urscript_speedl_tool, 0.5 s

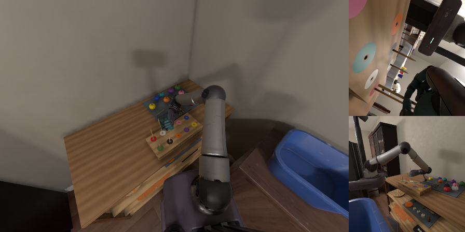R -95 636 429, -86 29 -41, 44 3 -90, 0, tips 17 38 105, 19 53 108, 7 45 64, -10 42 57, -22 41 52. Base. Head -8 50. Camera 759, 0 77 64, 100 0 0

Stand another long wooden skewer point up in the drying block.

speedl(in_tool([0.019, 0.004, 0.009, 0.00, 0.07, 0.06]), a=5)
rq_move(255)
set_thumb([0.000, 0.000, 0.000])
set_index([0.000, 0.000, 0.000])
set_middle([0.000, 0.000, 0.000])
set_ring([0.000, 0.000, 0.000])
set_little([0.000, 0.000, 0.000])
set_base([0.000, 0.000, 0.000])
set_head([0.00, 0.00])
